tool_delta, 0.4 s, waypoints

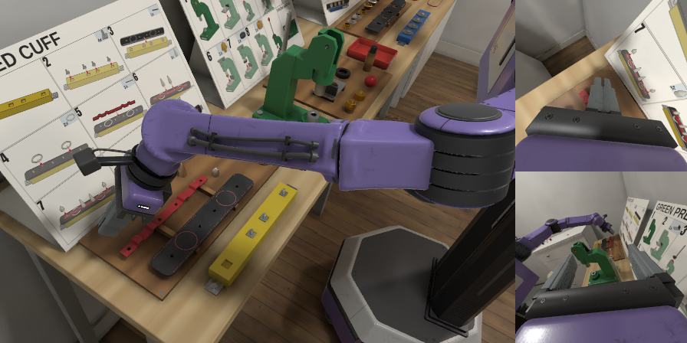R 153 299 965, -43 7 -90, -87 22 44, 94. L -181 517 370, -51 85 -14, -27 0 96, 3. Camera 574, 7 71 70, 100 -10 0

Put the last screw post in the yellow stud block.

R500499500500500500500 L399432415495499508497
